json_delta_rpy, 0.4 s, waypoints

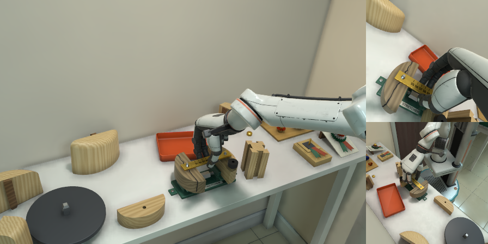R 443 333 902, 0 0 -100, 94 35 0, 21, tips 21 44 177, 34 86 179, 9 87 178, -14 57 89, -30 56 80. Base. Camera -464 561 1681, 81 -13 -57, -11 -99 6

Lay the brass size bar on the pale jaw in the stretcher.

{"arm": {"position": {"x": 1.7, "y": -4.8, "z": 31.2}, "rotation": {"roll": 0.2, "pitch": -0.2, "yaw": -7.9}, "grip": 0.05, "thumb": {"thumb_x": 1.0, "thumb_y": 12.0, "thumb_z": -3.0}, "index": {"index_x": -1.4, "index_y": -7.7, "index_z": -2.4}, "middle": {"middle_x": -0.2, "middle_y": -2.8, "middle_z": -1.7}, "ring": {"ring_x": -1.0, "ring_y": 1.1, "ring_z": -5.5}, "little": {"little_x": 0.2, "little_y": 1.5, "little_z": -4.4}}, "base": {"forward": -0.2, "left": 0.2, "turn_left": 0.0}}
